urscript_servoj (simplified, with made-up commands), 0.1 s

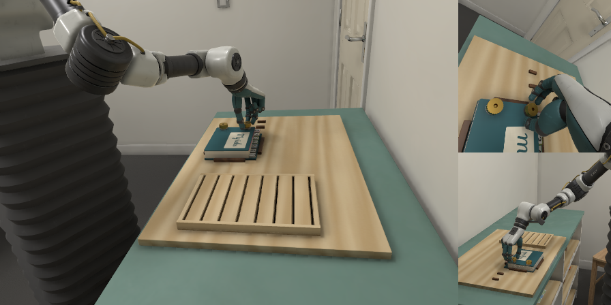R joints -17 49 103 43 -45 5, 383 -440 66, 0 -1 -100, 99 12 -1, 32, tips 15 23 125, 24 70 125, 6 70 125, -10 40 65, -22 40 59. Torso joints 449. Base. Camera -333 -1018 404, 67 61 -43, 64 -76 -9
servoj([-0.2962, 0.8528, 1.7986, 0.7574, -0.7897, 0.0811])
rq_move(171)
set_thumb([0.015, 0.023, 0.125])
set_index([0.024, 0.070, 0.125])
set_middle([0.006, 0.070, 0.125])
set_ring([-0.010, 0.040, 0.065])
set_little([-0.022, 0.040, 0.059])
set_torso([0.449])
set_base([0.000, 0.000, 0.0000])

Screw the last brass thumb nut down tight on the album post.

servoj([-0.2369, 0.9272, 1.7226, 1.1458, -0.8219, -0.4195])
set_index([0.024, 0.069, 0.125])
set_middle([0.006, 0.069, 0.125])
set_ring([-0.010, 0.040, 0.066])
set_base([0.000, 0.000, 0.0002])
